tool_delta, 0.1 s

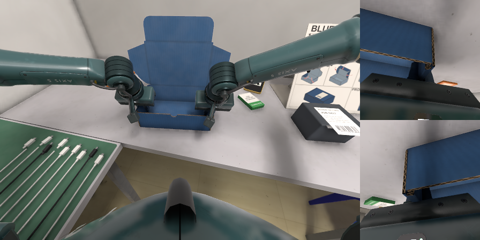R 106 343 384, 3 89 45, -100 0 8, 9. L -134 333 399, 3 88 47, -100 0 8, 9. Base. Head 0 45. Camera 364, 0 71 71, 100 0 0

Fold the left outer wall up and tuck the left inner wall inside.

R500496503501499501491 L501504507498499499491 B500500500
